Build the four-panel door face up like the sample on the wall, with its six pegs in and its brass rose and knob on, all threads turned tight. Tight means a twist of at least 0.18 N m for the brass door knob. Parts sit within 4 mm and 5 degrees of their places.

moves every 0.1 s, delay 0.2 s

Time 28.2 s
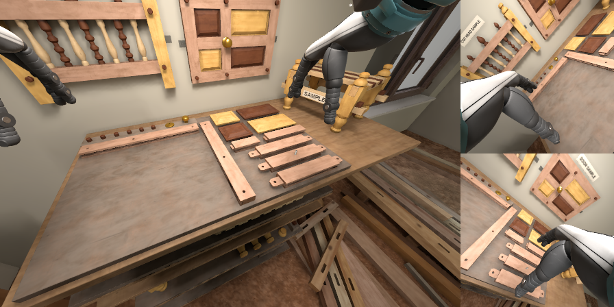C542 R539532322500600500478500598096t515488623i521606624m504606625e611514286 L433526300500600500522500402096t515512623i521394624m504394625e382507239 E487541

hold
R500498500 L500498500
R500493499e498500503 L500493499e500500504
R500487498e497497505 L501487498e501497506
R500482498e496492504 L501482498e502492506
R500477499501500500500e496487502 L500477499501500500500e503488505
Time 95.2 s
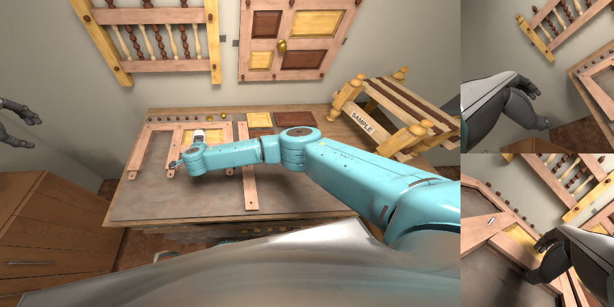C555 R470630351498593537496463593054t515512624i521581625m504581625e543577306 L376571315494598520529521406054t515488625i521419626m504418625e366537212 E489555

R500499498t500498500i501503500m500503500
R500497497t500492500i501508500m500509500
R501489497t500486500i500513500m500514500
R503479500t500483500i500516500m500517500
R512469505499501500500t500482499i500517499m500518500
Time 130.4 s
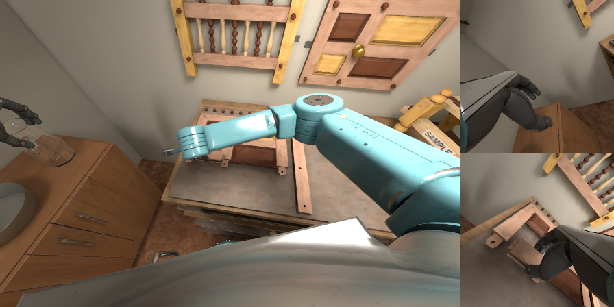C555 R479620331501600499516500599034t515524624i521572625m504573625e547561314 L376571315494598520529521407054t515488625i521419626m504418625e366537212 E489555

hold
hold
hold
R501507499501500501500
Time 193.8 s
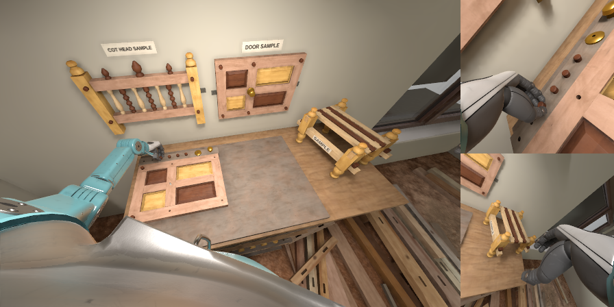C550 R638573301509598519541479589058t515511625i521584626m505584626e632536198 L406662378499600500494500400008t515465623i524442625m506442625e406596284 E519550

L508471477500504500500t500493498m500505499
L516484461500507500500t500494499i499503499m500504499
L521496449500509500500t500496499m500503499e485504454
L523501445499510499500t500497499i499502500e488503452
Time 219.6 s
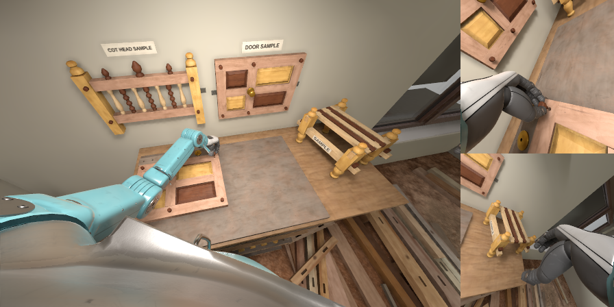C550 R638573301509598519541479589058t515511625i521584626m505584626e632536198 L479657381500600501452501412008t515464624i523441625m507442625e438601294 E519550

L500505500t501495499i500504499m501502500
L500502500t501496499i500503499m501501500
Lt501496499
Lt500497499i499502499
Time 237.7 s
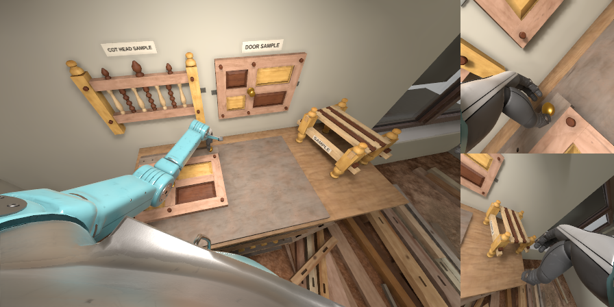C550 R638572301509598519541479589058t515511625i521584626m505584626e632536198 L472653392500600500503500400042t515482624i524424625m506425625e446597300 E519550

L500515499
L501514499
L501508500
hold
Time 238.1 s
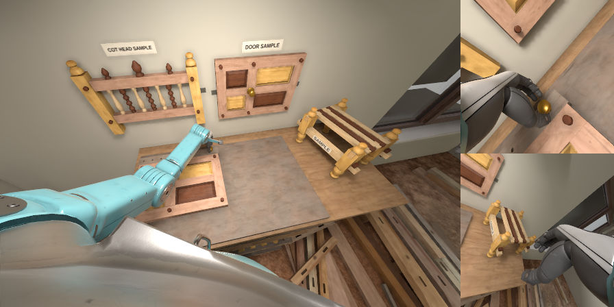C550 R638572301509598519541479589058t515511625i521584626m505584626e632536198 L472658392500600500503500400042t515482624i524424625m506425625e447597300 E519550

L500500500
hold
Lt500497500i500503500m500502500
Lt500491500i500508500m500508500
Li500509500m500508500
Lt500496500i500502500m500502500
Li500502500m500501500
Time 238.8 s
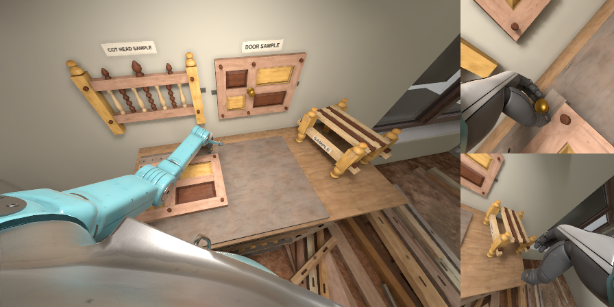C550 R638572301509598519541479589058t515511625i521584626m505584626e632536198 L472660392500600500503500400037t515479625i524427625m506428625e448597301 E519550

Li500502500m500502500
Lt500496499
Lt500492498i500504499m500504499
L500498500t501491498i499504499m500504499
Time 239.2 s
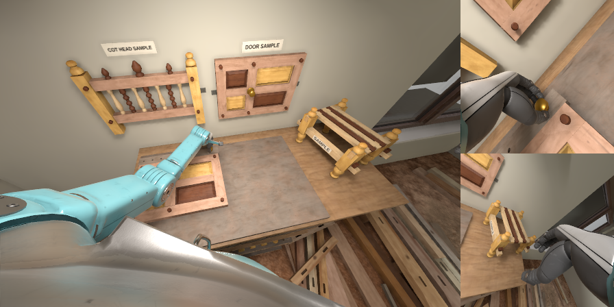C550 R638572301509598519541479589058t515511625i521584626m505584626e632536198 L472660392500600500503500400027t515475625i524433625m506433625e448597300 E519550

L500491500i499504499
L499482499i499505499
L493473492t500492499m500504499
L486470482500499500500t500491498
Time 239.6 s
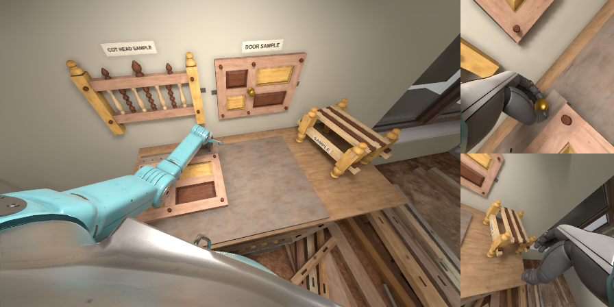C550 R638572301509598519541479589058t515511625i521584626m505584626e632536198 L472657392500600501503501400024t515472624i524434625m506434625e447597300 E519550

L475479470500497500500
L467492459499496500500
L463499454499496500500i499505499m500504498
L462500454500496500500
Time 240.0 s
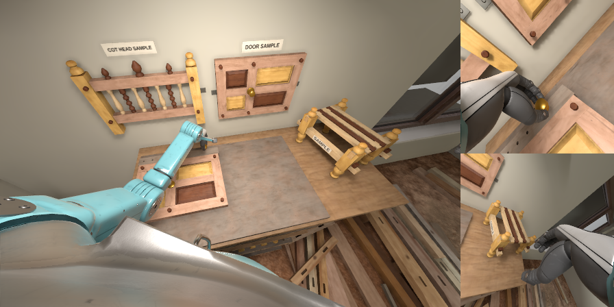C550 R638572301509598519541479589058t515511625i521584626m505584626e632536198 L463647380500600501506501400023t515472624i524434625m506434625e436605288 E519550

L462501454500496500500
L463501454499496500500
L463501454499496500500
L463502455499496500500
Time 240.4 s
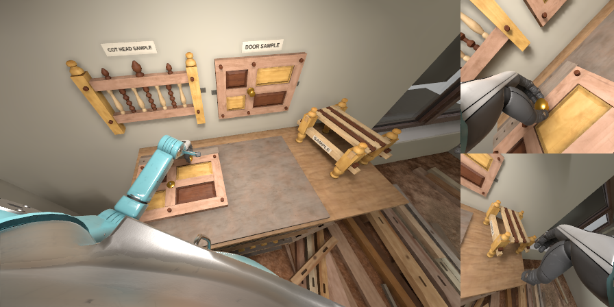C550 R638572301509598519541479589058t515511625i521584626m505584626e632536198 L449647363500600501511501401023t515472624i523434625m506434625e425609274 E519550

L466503458500496500500
L471504464500497501500e479491461
L480508475499498501500
L488511486499499500500
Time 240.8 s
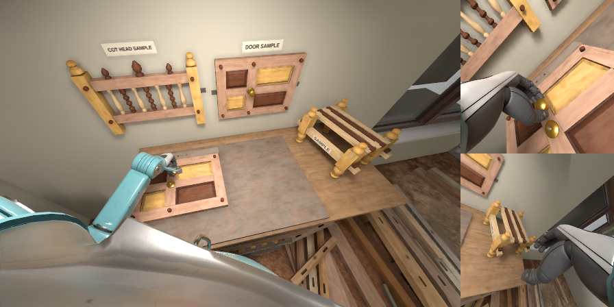C550 R638572301509598519541479589058t515511625i521584626m505584626e632536198 L434648344501600501517501401023t515472624i523434625m506434625e414608254 E519550

L495508494
hold
hold
hold
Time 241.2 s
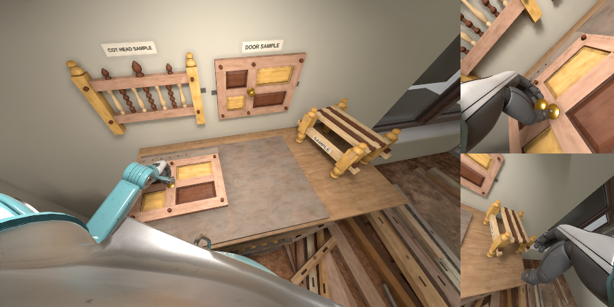C550 R638573301509598519541479589058t515511625i521584626m505584626e632536198 L430652339500600500518500402023t515472624i523434625m506434625e410606245 E519550

hold
hold
L501499500
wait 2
L500500500
hold
L500503500500499500500
L500507499
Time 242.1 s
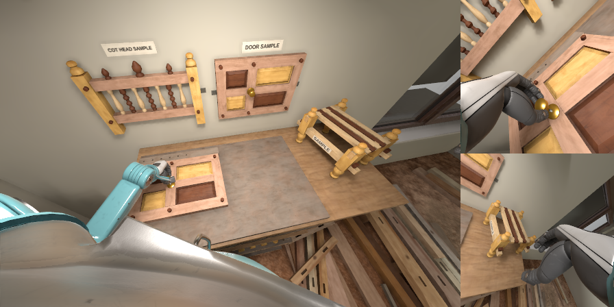C550 R638573301509598519541479589058t515511625i521584626m505584626e632536198 L430651339500600500518500402023t515472624i523434625m506434625e410606246 E519550

L500510499
L500510499
L500508500
L500506500
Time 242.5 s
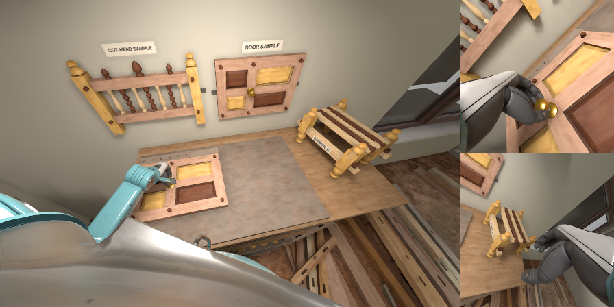C550 R638573301509598519541479589058t515511625i521584626m505584626e632536198 L430655339500600500519500402023t515472624i523434625m506434625e411607245 E519550

L500504500
L500502500
hold
hold
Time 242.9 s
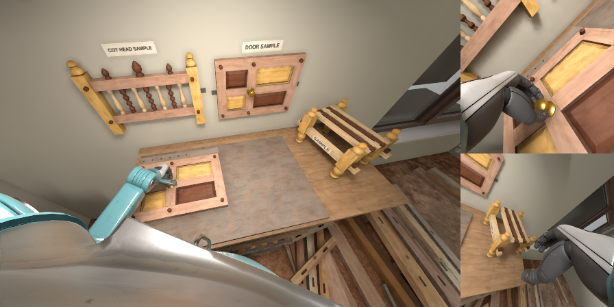C550 R638573301509598519541479589058t515511625i521584626m505584626e632536198 L430657339500600500519500402023t515472624i523434625m506435625e412607245 E519550

L500501500500504500500
L500501500500509500500
L500501500500519501500
L500501500500529501500
L500501500500541500500
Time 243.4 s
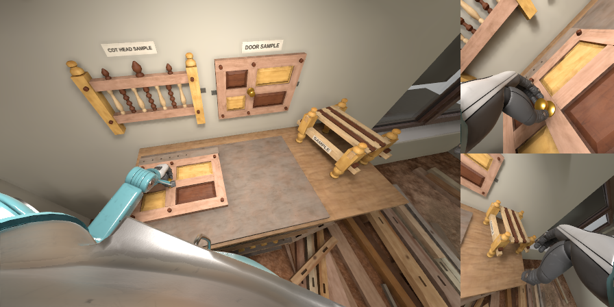C550 R638573301509598519541479589058t515511625i521584626m505584626e632536198 L430657339500600500513500401023t515472624i523434625m506435625e409606245 E519550

L501501500500549499500
L501501500500546499500
L500501500499539500500e471452546
L499501500499536500500
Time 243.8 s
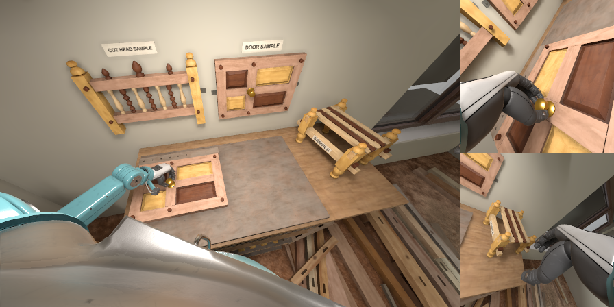C550 R638573301509598519541479589058t515511625i521584626m505584626e633536198 L430657339499600501450501414023t515472624i523434625m506435624e384583260 E519550

L499501500500537500500
L499501500500539500500
L501501500500543499500
L501501500499549499500
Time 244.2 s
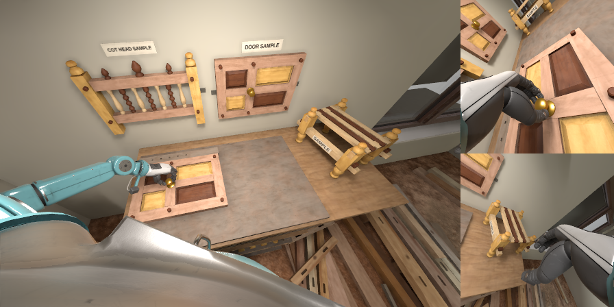C550 R638573301509598519541479589058t515511625i521584626m505584626e632536198 L429657339499600501412499452023t516472624i523434626m506435624e382576273 E519550

L501501500499553500500
L502501500500554501500
L502501500500554501500
L501501500499555501500t498492498i500506498m500504499
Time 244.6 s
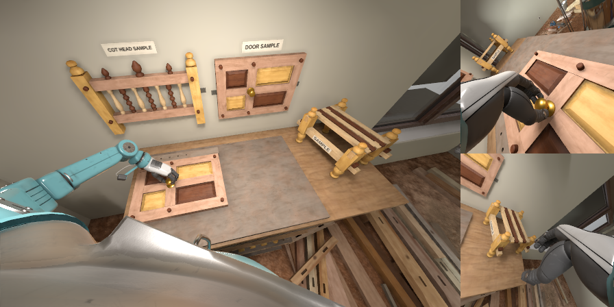C550 R638572301509598519541479589058t515511625i521584626m505584626e632536198 L429657339500600501401500511023t516471624i523433626m506434625e389581282 E519550

L501501500499555501500
L501501500500554501500
L501501500500554501500
L501501500500554501500
